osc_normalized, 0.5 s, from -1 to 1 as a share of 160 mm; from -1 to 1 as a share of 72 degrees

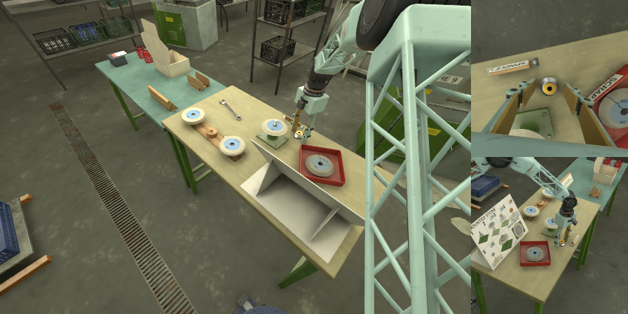R 801 560 28, 0 0 -100, -34 -94 0, 78. Camera 34 265 725, 45 45 -77, 71 -70 0

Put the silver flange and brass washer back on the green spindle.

[-0.001, 0.001, -0.008, 0.000, 0.000, 0.000, 0.48]
